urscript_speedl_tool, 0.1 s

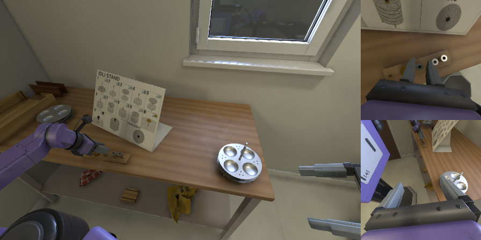R 267 321 133, -76 56 33, 32 -12 94, 94. L -338 533 418, 31 85 43, 80 1 -60, 29. Base. Head 27 41. Camera 1412, 0 66 75, 100 0 0

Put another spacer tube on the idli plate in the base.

speedl(in_tool([0.000, 0.000, 0.000, 0.00, 0.00, 0.00]), a=5) # right
rq_move(0) # right
speedl(in_tool([-0.034, 0.000, 0.053, 0.00, 0.00, 0.00]), a=5) # left
rq_move(176) # left
set_base([0.000, 0.000, 0.00])
set_head([0.00, 0.00])
